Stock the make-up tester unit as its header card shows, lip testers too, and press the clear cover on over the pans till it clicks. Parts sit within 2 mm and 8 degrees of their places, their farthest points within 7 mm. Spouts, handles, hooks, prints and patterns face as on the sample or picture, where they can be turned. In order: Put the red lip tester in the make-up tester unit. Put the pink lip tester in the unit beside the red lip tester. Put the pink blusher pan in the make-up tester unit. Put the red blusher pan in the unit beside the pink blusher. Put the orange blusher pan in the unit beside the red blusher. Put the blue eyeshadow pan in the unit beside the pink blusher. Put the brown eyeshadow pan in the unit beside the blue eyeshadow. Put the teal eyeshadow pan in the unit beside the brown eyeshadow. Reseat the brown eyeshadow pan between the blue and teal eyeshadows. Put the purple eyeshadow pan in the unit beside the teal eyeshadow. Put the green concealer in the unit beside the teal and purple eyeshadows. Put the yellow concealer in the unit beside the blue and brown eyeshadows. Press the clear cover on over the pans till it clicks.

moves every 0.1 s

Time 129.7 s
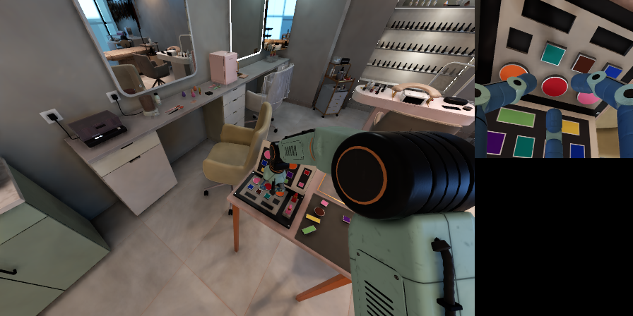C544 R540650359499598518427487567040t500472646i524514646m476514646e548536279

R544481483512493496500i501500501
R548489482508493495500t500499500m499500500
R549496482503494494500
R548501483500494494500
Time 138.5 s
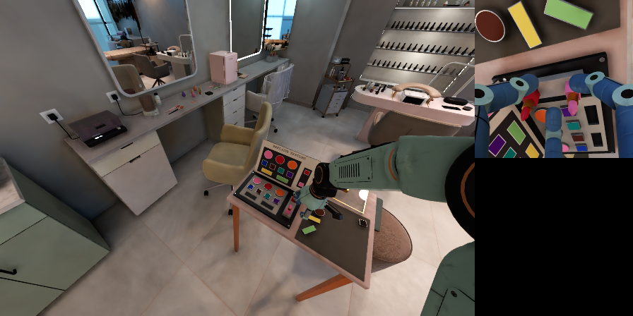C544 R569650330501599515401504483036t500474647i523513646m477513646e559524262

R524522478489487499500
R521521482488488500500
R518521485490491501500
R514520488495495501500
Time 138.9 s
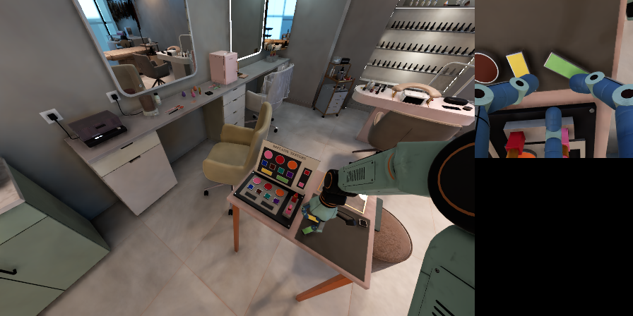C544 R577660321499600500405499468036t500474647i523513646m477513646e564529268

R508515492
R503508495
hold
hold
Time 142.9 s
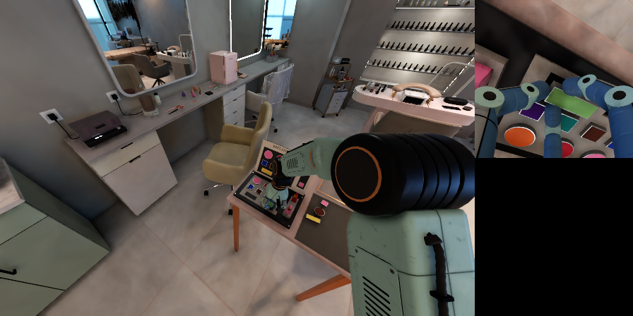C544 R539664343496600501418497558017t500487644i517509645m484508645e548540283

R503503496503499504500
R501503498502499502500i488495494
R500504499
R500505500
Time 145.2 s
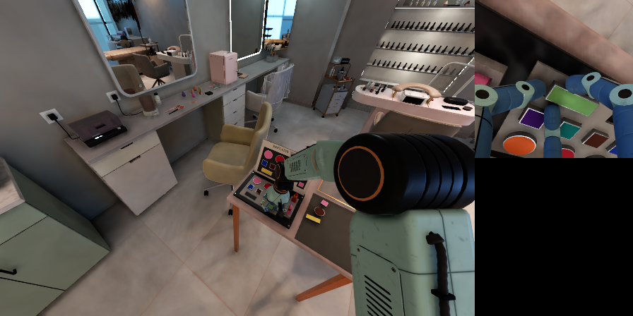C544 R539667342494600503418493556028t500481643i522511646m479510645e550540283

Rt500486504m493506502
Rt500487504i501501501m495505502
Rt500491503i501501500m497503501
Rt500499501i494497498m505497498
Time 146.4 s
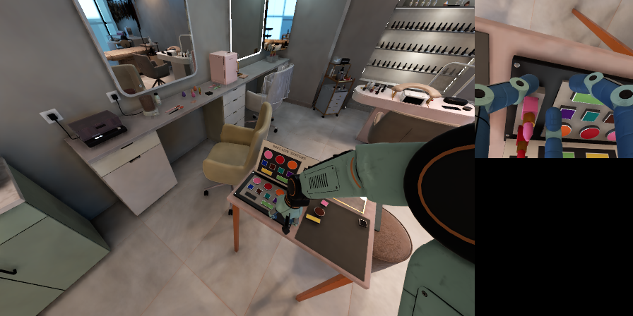C544 R546655324497599517439485578036t500474647i522513647m477513647e552525265

R538488482502524501500
R547496500499525501500
R548502514495524501500
R546507521492524502500
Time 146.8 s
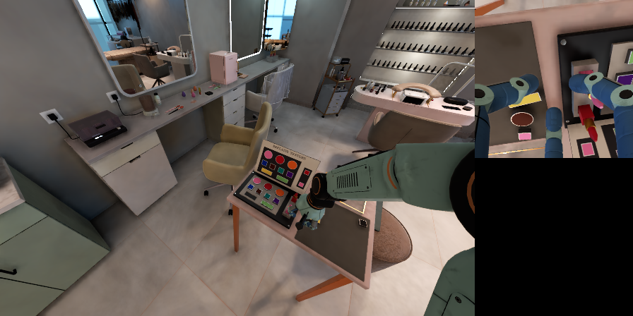C544 R566653325500599514471487595036t500474647i522513647m477513647e558523261

R544512522489523502500
R539517520488520502500
R525520514492512501500
R513519507497505500500
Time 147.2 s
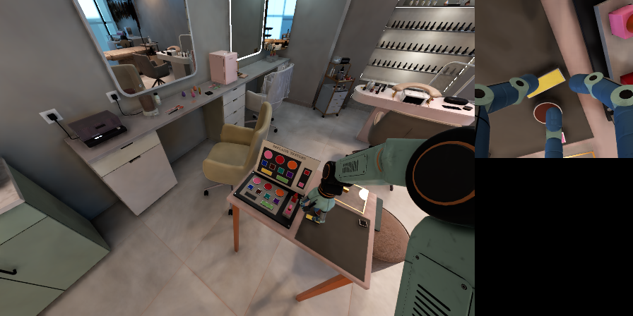C544 R579661332499600499496501600036t500474647i522513647m477513647e566534274

R505510502
hold
R499500500
hold
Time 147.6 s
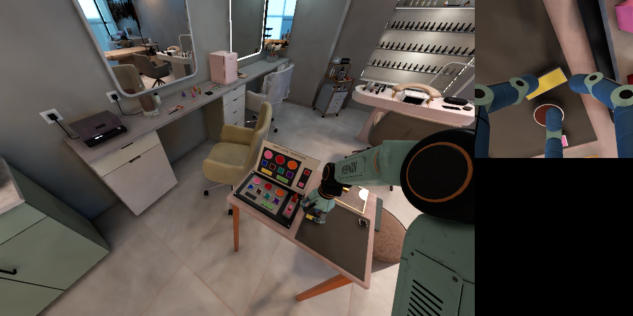C544 R580662332499600500496500600036t500474647i522513647m477513647e567536276

hold
R500501500
R499506500
R498512500
R499515500
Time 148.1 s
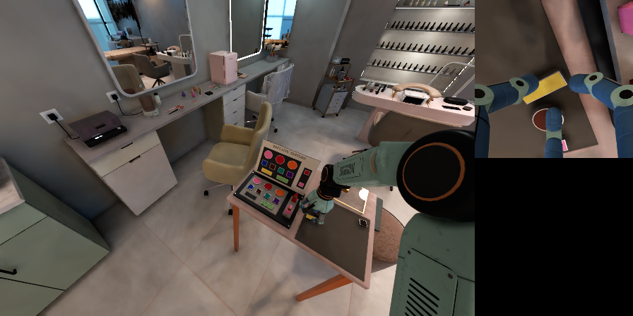C544 R580664332499600500496500600036t500474647i522513647m477513647e567537278

R500514500t500505500i495497500m504497500
R500509500
R500505500t500505500i495497500m504497500
R500503500t500504500i497498500m505498500
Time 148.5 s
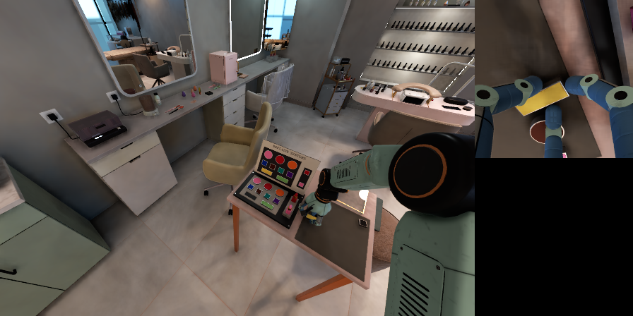C544 R580669332499600500496500600027t500479647i518511647m480511647e568539280

Rt500504499i495497498m504498499
Rt500507497i491494495m509495496
Rt500509496i488493494m511493494
Ri491495495
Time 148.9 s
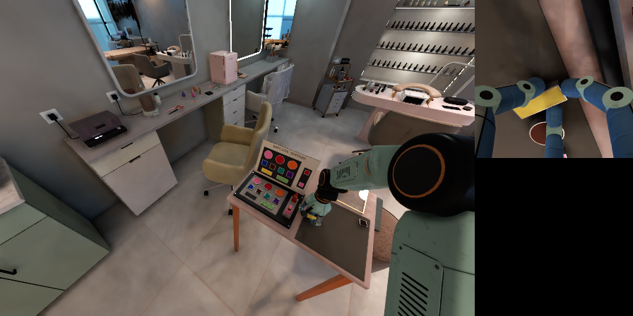C544 R580670332499600500496500600020t500481646i514508645m483510646e568539280

Rt500509496
R500498500501500499500m510492495
R499489500502500499500m510491494
R497478501504500499500t500509496i493496497
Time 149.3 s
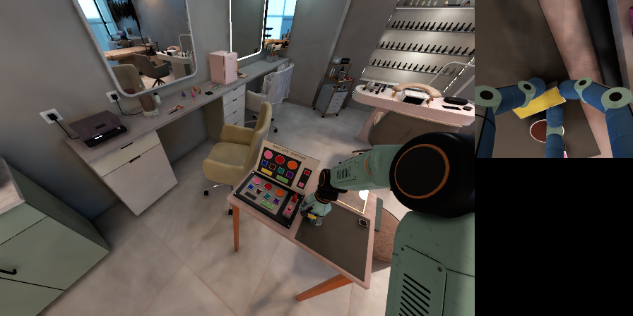C544 R580668332500600501496499600018t500482646i513507644m484510646e567538278

R491467503509501499500m510490494
R484460505514502498500t500510496
R477459508515502499500
R470463511514502500500
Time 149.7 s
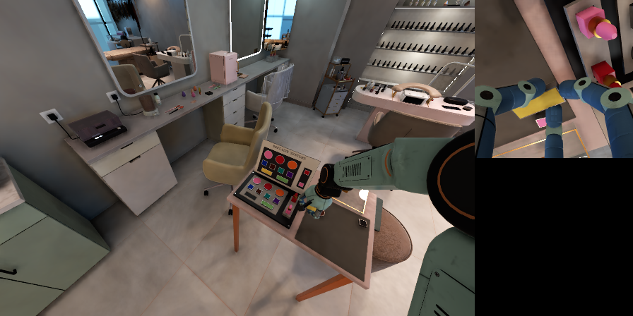C544 R573652335503598519498481598018t500482646i512507645m483510646e562526266

R464471515511502501500
R459480517507501502500
R456491519503501503500t500510495i494497497m510489494
R453499520501502504500
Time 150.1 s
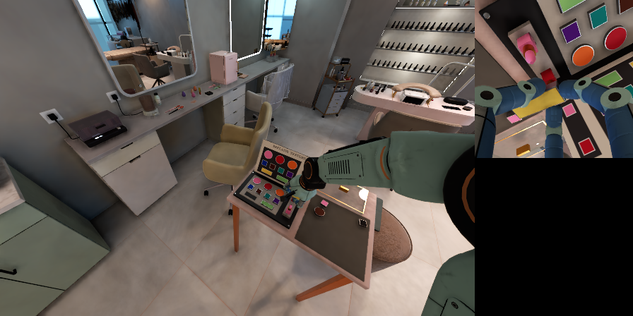C544 R556642343501595530501470595018t500482646i512507645m483510646e555523261

R454507521500502504500
R455512520499501503500
R456515520495501502500
R457517520491501502500
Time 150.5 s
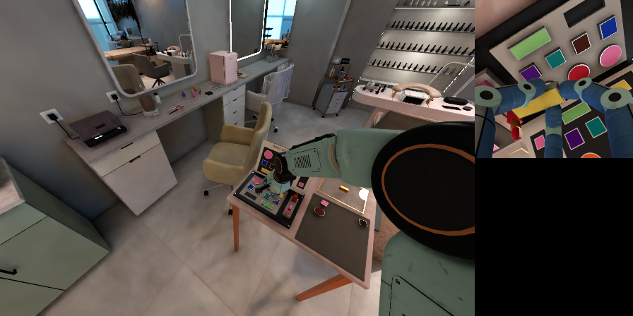C544 R536647351498596527505473596018t500482646i512508645m483509646e547529271

R458520519487502501500
R460521519485502499500i495497498m511488493
R464523518484501498500
R470523514485501498500
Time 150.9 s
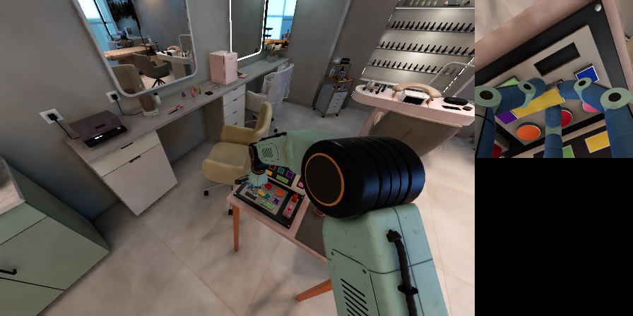C544 R518656359500600505507495600018t500482646i512508645m483509646e538545286

R479523509491501499500t499509496i498499499m509490494
R488520505t499507496i501500500m507491495
R495511502t499508496m508491495
hold
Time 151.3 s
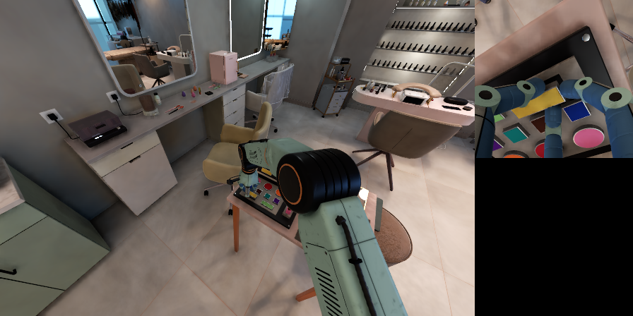C544 R512664361501600496508503600019t500481646i513508645m483509646e533556293

Ri499499500
hold
R500500500
R499502501500498499500
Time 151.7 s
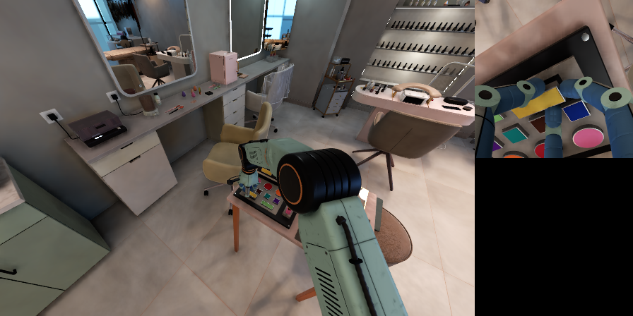C544 R512664361501600497508503600019t500481646i513508646m483509646e533556293

R498504501501496499500
R498504500
R500504500
R500504500
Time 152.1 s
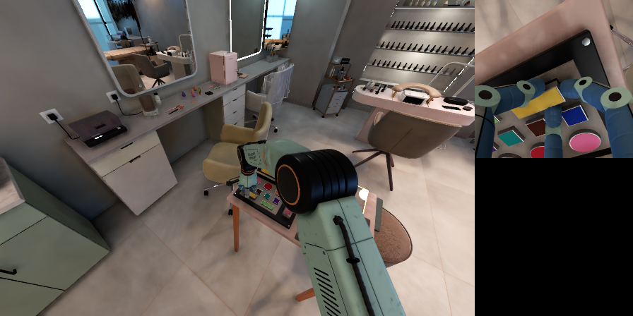C544 R511666362502600498505502600019t500481646i513508646m483509646e532557293

R500504500
hold
hold
R501501500t500507497m507493496
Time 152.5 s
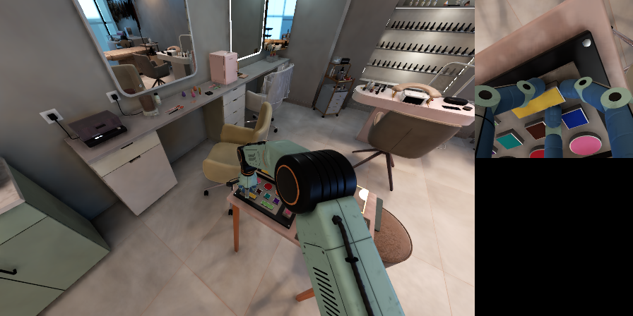C544 R511667362502600498505502600019t500481646i513508645m483509646e532557294

Rt500502499m502497499
Rt500499500i501501500m499500500
Rt500497500i503502500m497501500
Rt500496500i504503500m496502500
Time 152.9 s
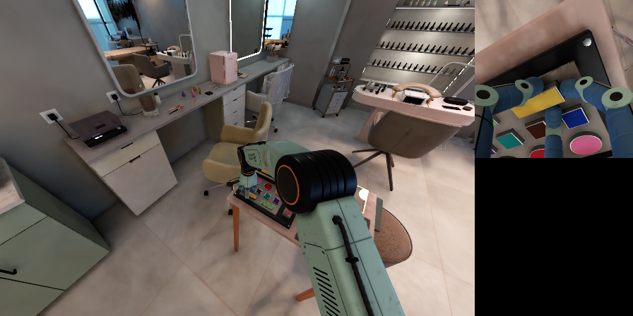C544 R511667362502600498505502600022t500479646i514508645m482510646e532557294

hold
R500501500
Ri503501501m497501501
Rt500499500
hold
R500498500i503501501m497501501
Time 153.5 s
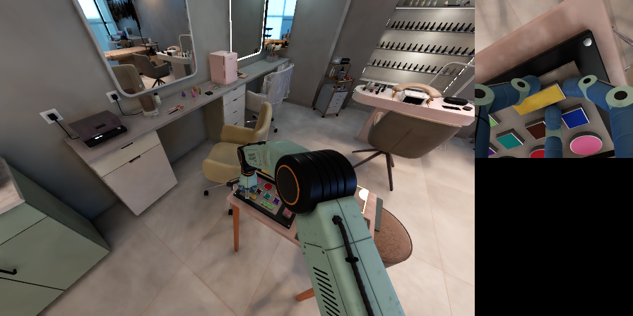C544 R511667362502600498505502600028t500476646i517510645m479511646e532557294

R504489500t500501500
R510480499501500500500t500503501i501501502m502499501
R522473498506500501500i500500501m504499501
R534471496511501502500
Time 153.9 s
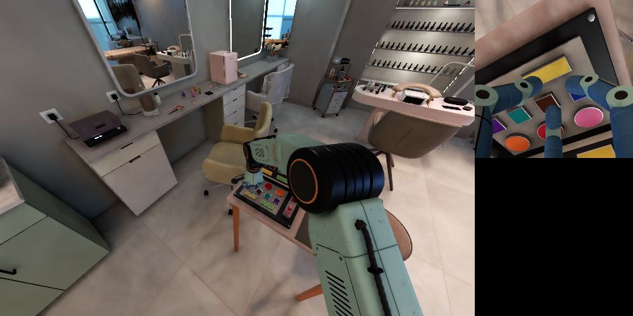C544 R518658361501600504505496600028t500479647i519511647m480511647e536550290

R543474494513501502500t500503499i495497498m504498498
R547477494514501501500t500501500i499500500m502499500
R547481495512501499500
R548484495510502499500
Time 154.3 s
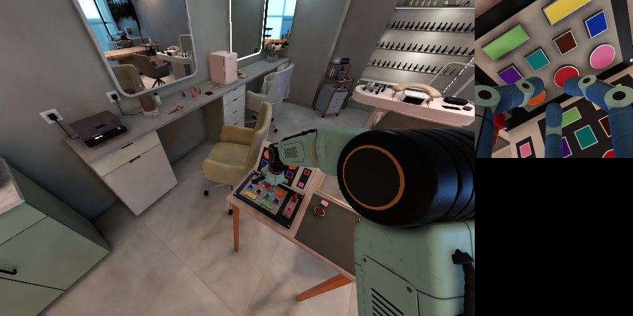C544 R539648359500597523507477597024t500480646i517510646m482510647e547535278

R550486495508502498500
R551486495506501498500
R549488495503501498500
R549489496501502497500
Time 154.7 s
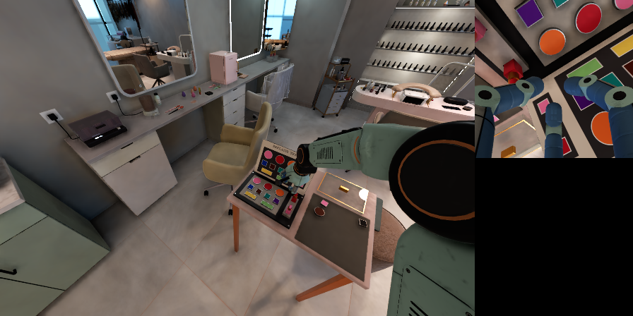C544 R561642357503595531508469595024t500480647i517510647m482510647e555529271

R550491498500502497500
R551492499499502497500
R551494500
R551496501499501498500
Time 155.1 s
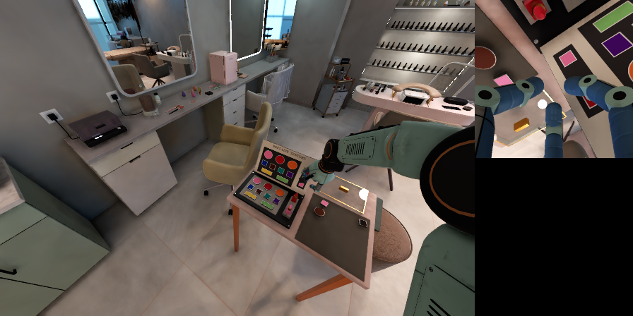C544 R584639357506595530509469595024t500480647i517510647m482510647e563529269

R552499502497502498500
R551502505495502499500
R550507508492501500500
R549512511490501501500
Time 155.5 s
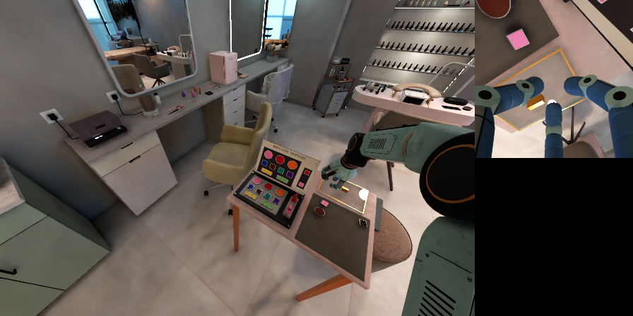C544 R606641359507598521511479597024t500480647i517510647m482510647e573536275

R546518515489501503500
R544522518489501504500
R540524518489502504500
R537525517490502504500
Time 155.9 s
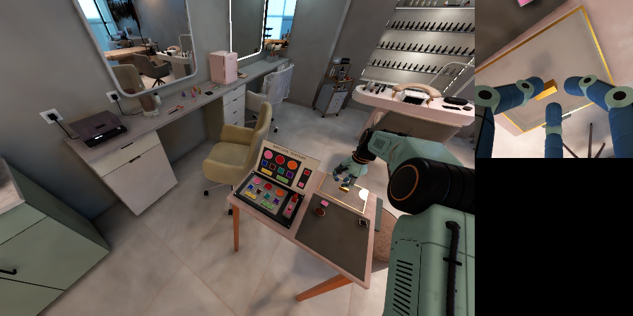C544 R624651366500600503514497599024t500480647i517510647m482510647e586559288

R527522512494501502500
R518519507
R509511504
hold
